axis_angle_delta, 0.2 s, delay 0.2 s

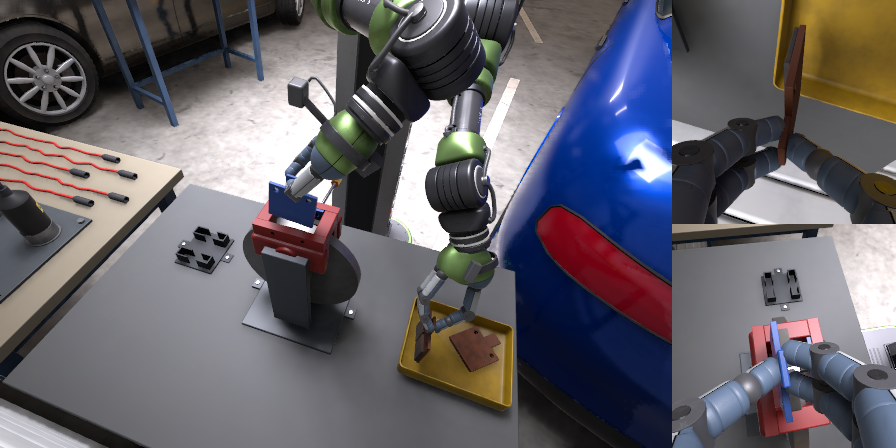R 581 26 361, -15 -61 -78, -99 10 11, 0, tips 0 -9 144, 12 7 146, -12 7 146. L 597 274 130, 56 -17 -81, -1 98 -22, 0, tips 0 8 144, 12 -7 146, -12 -7 146. Base. Camera 913 181 675, -64 -18 -74, -31 95 3

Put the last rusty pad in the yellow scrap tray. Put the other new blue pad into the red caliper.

right position: 0.0 0.1 -1.2; rotation: 0.90 0.23 -0.38 2.1; thumb: 0.0 2.4 -1.4; index: 0.0 -2.3 -1.2; middle: 0.0 -2.2 -1.2
left position: -0.1 -0.1 -3.1; rotation: -0.99 -0.17 0.04 0.3; thumb: 0.0 -2.5 -1.5; index: 0.0 2.3 -1.2; middle: 0.0 2.3 -1.3
base: 0.0 0.0 0.0
